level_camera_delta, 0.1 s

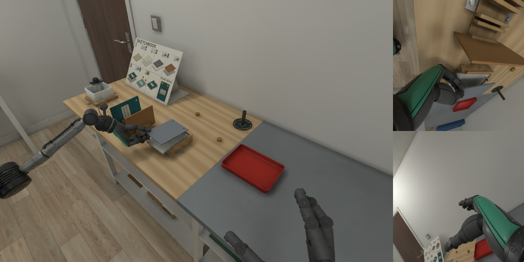R 100 288 153, -39 -11 92, 86 -42 31, 96, tips 15 -12 123, 21 106 124, 4 106 125, -13 107 122, -28 104 102. L -206 553 673, 98 4 19, 3 -100 4, 0, tips 15 -39 124, 23 -53 125, 6 -54 124, -10 -43 56, -22 -42 51. Base. Camera 638, 0 63 78, 100 1 0

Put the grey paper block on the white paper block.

R500500500 L499503500498499497500t502481493i498510496m500508496r500500500l501501501
